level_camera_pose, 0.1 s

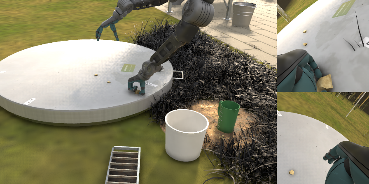R -170 474 1588, 0 100 0, -100 0 -3, 96, tips 15 -12 123, 21 106 124, 4 106 125, -13 107 122. L 11 695 1314, 0 100 0, 75 0 -66, 18, tips 17 -23 106, 17 -68 107, 6 -44 74, -10 -40 66. Base. Camera 801, 1 46 89, 100 -3 0
R458619647500600500400500497096t500500500i500500500m500500500r500500500 L503674579500600500575500434018t500500500i500500500m500500500r500500500 B500500500

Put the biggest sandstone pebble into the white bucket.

L503674578500600500575499434012t501496500i501505500
